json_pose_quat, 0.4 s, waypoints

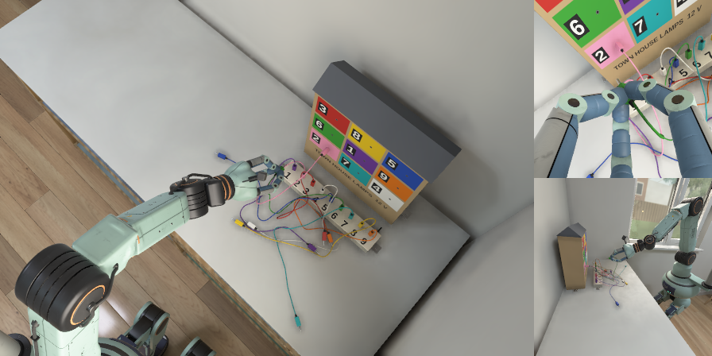R 585 -69 210, 81 -34 -47, -58 -36 -73, 1, tips 0 -3 144, 11 4 146, -10 3 146. Base. Camera 191 -310 1284, 32 21 -92, 58 -81 1
{"arm": {"position": [0.585, -0.069, 0.210], "rotation": [0.148, -0.664, 0.544, -0.491], "gripper": 0.001, "thumb": [0.000, -0.003, 0.144], "index": [0.011, 0.004, 0.146], "middle": [-0.010, 0.003, 0.146]}, "base": [0.000, 0.000, 0.000]}

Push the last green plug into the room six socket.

{"arm": {"position": [0.678, -0.110, 0.216], "rotation": [0.107, -0.658, 0.500, -0.553], "gripper": 0.007, "thumb": [0.000, 0.006, 0.139], "index": [-0.012, -0.005, 0.131], "middle": [0.014, -0.005, 0.131]}}
